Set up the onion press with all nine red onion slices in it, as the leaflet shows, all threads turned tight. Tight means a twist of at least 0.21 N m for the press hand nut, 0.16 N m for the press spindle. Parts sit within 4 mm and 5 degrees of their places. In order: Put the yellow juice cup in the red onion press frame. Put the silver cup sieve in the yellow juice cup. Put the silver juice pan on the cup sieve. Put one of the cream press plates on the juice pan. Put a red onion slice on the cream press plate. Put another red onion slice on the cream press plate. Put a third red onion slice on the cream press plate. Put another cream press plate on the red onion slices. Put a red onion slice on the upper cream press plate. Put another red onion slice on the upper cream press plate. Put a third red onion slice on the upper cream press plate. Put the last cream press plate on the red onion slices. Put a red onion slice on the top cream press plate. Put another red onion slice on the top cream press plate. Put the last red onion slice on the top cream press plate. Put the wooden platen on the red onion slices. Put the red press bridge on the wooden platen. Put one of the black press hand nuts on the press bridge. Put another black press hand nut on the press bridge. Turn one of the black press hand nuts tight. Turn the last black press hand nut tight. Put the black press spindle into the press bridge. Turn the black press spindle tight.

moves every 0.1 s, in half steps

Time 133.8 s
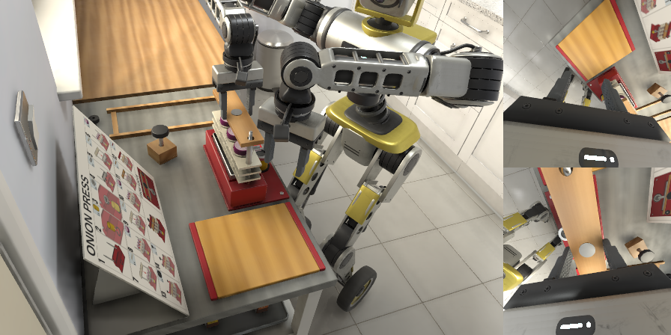C542 R497652462502600493406500466055e477593535 L521636399500600500414500552058e594584401

R500506500
R502508500
R502506500
hold
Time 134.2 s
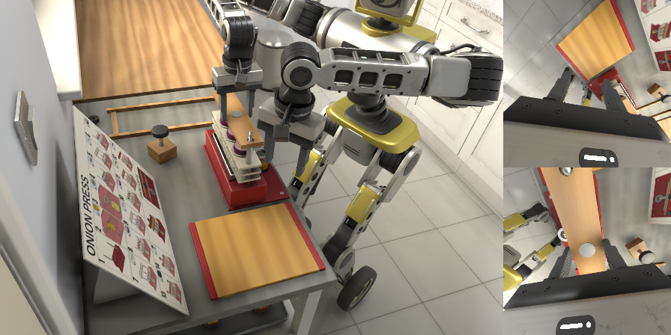C542 R497653462502600493406500466055e477594535 L521636399500600500414500552058e594584401

hold
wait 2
R500522502504498499500
R500544502506500501500e499508484
R500548500507500503500
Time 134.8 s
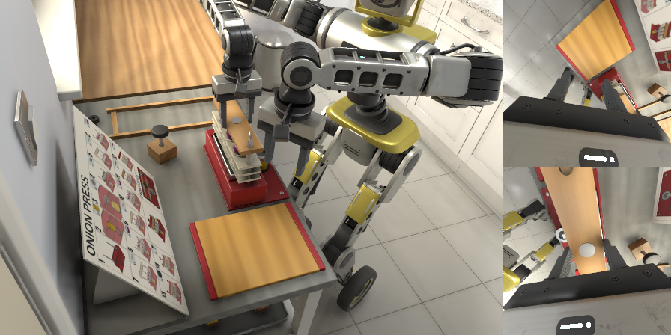C542 R497660462502600496406500466055e477595533 L521637399500600500414500552058e594584401

R500536498505500503500
R500520500
hold
hold
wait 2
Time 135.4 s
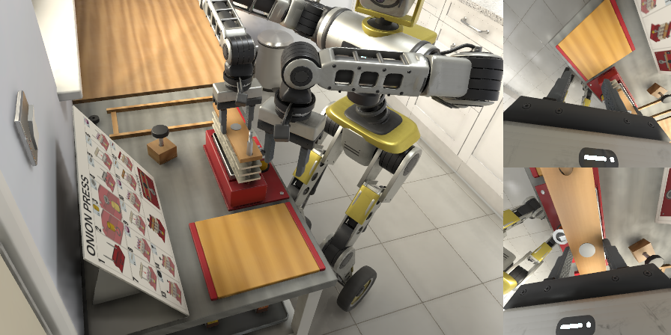C542 R497663462500600498406500466055e476596531 L521636399500600500414500552058e594584401

R500502500500500498517
hold
hold
hold
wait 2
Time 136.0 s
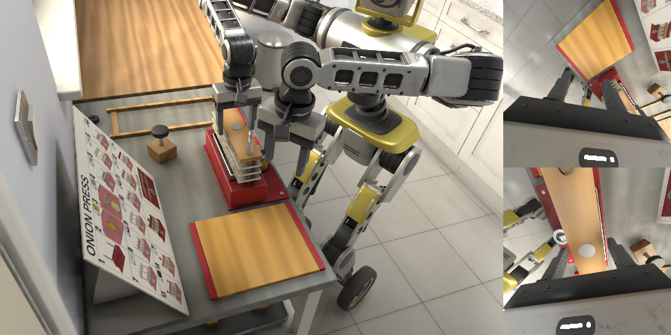C542 R497664462501600498406500466072e476596531 L521636399500600500414500552058e594584401

R500472500500500500478
R497446507
R490450541498500500500
R478472578494500499500
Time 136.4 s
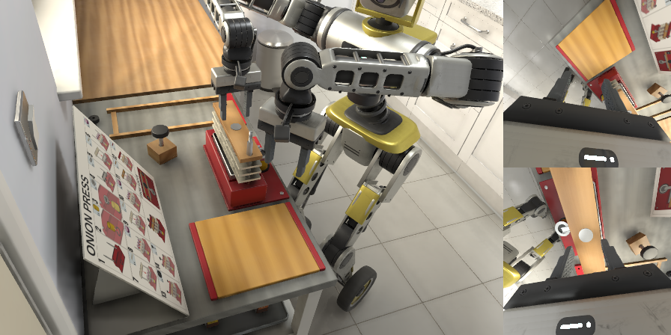C542 R496655468501600496406500466050e477594537 L521637399500600501414500552058e594584401

R472492599491502498500
R472506605493502497500e509534629
R475516605493502497500e521542628
R479522604493500495500
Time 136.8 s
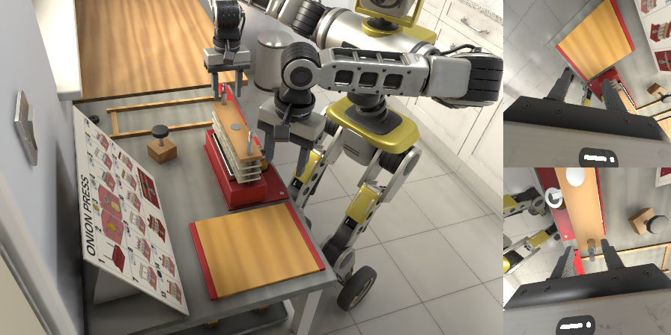C542 R490656488503599490405500468050e479601565 L521637399500600501414500552058e594584401

R486530605493500497500
R492538605493502497500
R497544602493502497500
R501550600493502497500
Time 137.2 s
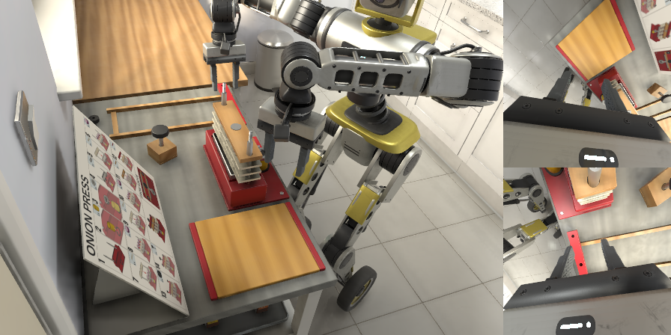C542 R488665514506598483405500468050e492619591 L521636399500600500414500552058e594584401

R505552597493502497500
R508554594493502497500e620580572
R510556592493502497500
R509552586
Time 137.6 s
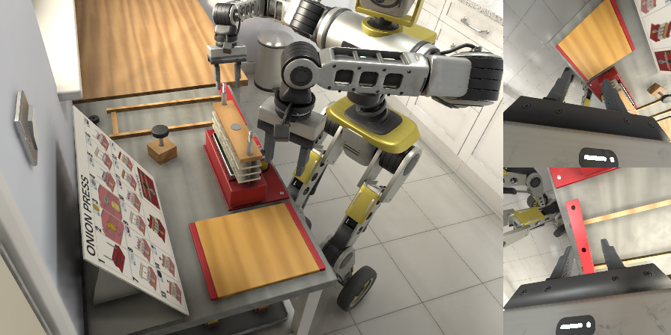C542 R490677535507597477405500470050e518636608 L521636400500600500414500552058e594584401

R507540568498500498500
R505528546498500498500e561522511
R503514524e534514506
hold
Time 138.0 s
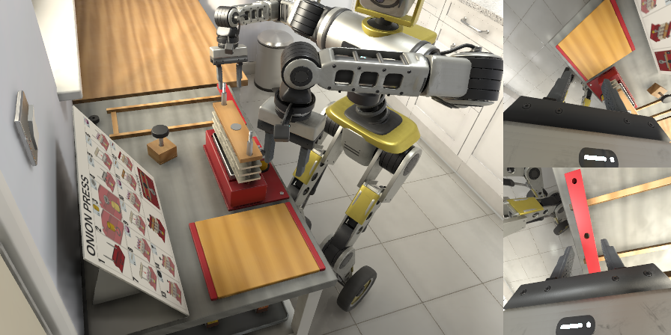C542 R491682544508597476405500469050e533641611 L521636399500600500414500552058e594584401

R500500500
hold
hold
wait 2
R501520494
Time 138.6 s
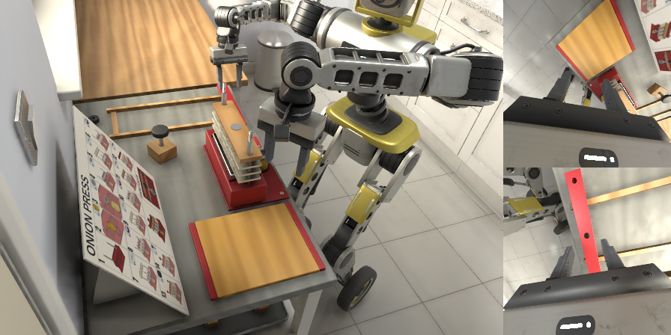C542 R491682543508597476405500469050e533641611 L521636399500600500414500552058e594584401

R504542489498500500500
R506550487e502504500
R506548487e498506498
R504542487e496504499
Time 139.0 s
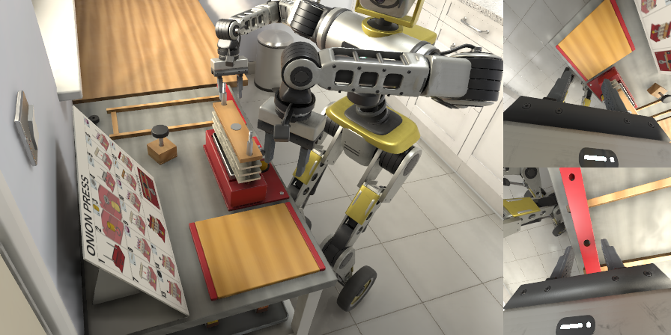C542 R492692541508597475405500469050e532641611 L521636399500600500414500552058e594584401

R502534491
R501520496
hold
hold
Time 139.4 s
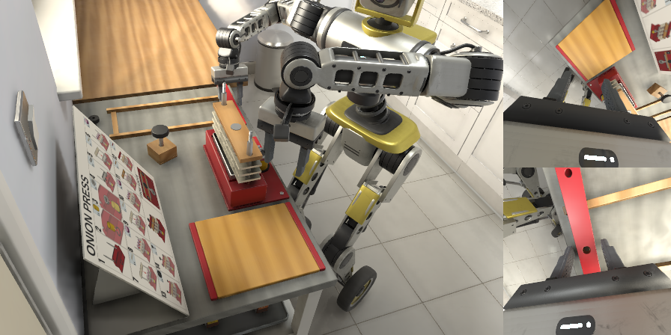C542 R492697539508597475405500470050e531641611 L521636399500600500414500552058e594584401

hold
hold
R500500500500502500476
hold
hold
